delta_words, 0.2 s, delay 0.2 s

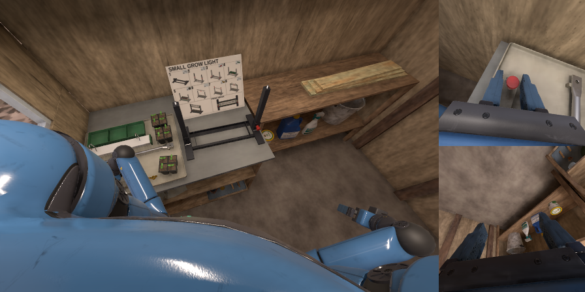R 518 672 99, 19 91 38, -90 0 44, 94. L -525 721 221, -66 64 -39, -50 0 86, 32. Base. Camera 792, 0 86 51, 100 0 0

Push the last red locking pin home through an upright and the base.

R right 0 L left 1 close 32
